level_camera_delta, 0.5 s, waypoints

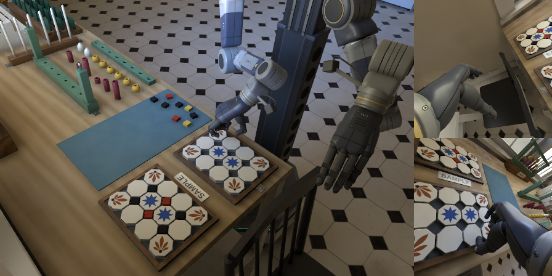R 91 694 732, 0 100 0, -98 0 -18, 32, tips 16 14 110, 16 78 110, 7 43 74, -10 40 66, -21 39 59. L 291 510 459, 0 100 0, 56 0 83, 96, tips 15 12 123, 21 -106 124, 4 -106 125, -13 -107 122, -28 -104 102. Base. Camera 741, 3 69 72, 100 -4 0

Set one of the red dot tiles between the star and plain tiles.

R425502553500459500488t500507496i502491497m500500500r500500500l500500499 L500500500 B500500500
